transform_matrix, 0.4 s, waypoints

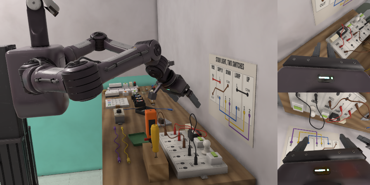R 614 -188 249, 59 31 -75, -46 89 0, 110. L 671 137 189, 50 -48 -72, -70 -72 0, 22. Base. Camera 306 -1205 546, 12 97 -23, 99 -13 -5
right matrix: -0.663 -0.463 0.588 0.614 -0.346 0.886 0.308 -0.188 -0.664 0.001 -0.748 0.249; gripper: 0.110
left matrix: 0.516 -0.699 0.495 0.671 -0.504 -0.715 -0.484 0.137 0.693 0.000 -0.721 0.189; gripper: 0.022
base: 0.000 0.000 0.000

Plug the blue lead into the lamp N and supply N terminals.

right matrix: -0.663 -0.463 0.588 0.614 -0.348 0.886 0.306 -0.186 -0.663 -0.002 -0.749 0.249
left matrix: 0.516 -0.699 0.495 0.671 -0.503 -0.716 -0.485 0.139 0.693 0.001 -0.721 0.189
base: 0.000 0.088 0.003
